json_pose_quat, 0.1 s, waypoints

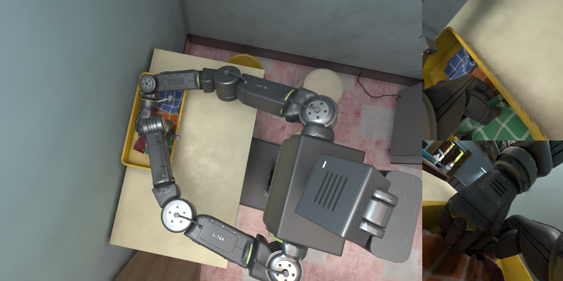R 602 -45 48, -4 54 -84, -6 84 54, 5, tips 14 35 104, 17 54 105, 3 50 106, -11 52 103, -25 53 93. L 528 -50 34, -3 54 -84, -6 84 54, 8, tips 13 -27 103, 18 -47 105, 2 -50 106, -11 -52 104, -25 -53 93. Base. Camera 333 -12 995, 2 -7 -100, -96 -27 0
{"right": {"position": [0.602, -0.045, 0.048], "rotation": [0.010, 0.032, -0.958, -0.284], "gripper": 0.005, "thumb": [0.014, 0.035, 0.104], "index": [0.017, 0.054, 0.105], "middle": [0.003, 0.050, 0.106], "ring": [-0.011, 0.052, 0.103], "little": [-0.025, 0.053, 0.093]}, "left": {"position": [0.528, -0.050, 0.034], "rotation": [0.008, 0.034, -0.959, -0.282], "gripper": 0.008, "thumb": [0.013, -0.027, 0.103], "index": [0.018, -0.047, 0.105], "middle": [0.002, -0.050, 0.106], "ring": [-0.011, -0.052, 0.104], "little": [-0.025, -0.053, 0.093]}, "base": [0.000, 0.000, 0.000]}

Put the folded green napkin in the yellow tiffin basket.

{"right": {"position": [0.603, -0.047, 0.055], "gripper": 0.029, "thumb": [0.012, 0.018, 0.104], "index": [0.018, 0.060, 0.105], "middle": [0.003, 0.061, 0.105], "ring": [-0.010, 0.060, 0.102], "little": [-0.023, 0.061, 0.092]}, "left": {"position": [0.529, -0.053, 0.038], "rotation": [0.008, 0.034, -0.961, -0.275], "gripper": 0.029, "thumb": [0.013, -0.018, 0.105], "index": [0.018, -0.060, 0.105], "middle": [0.003, -0.060, 0.105], "ring": [-0.010, -0.060, 0.102], "little": [-0.023, -0.061, 0.092]}}
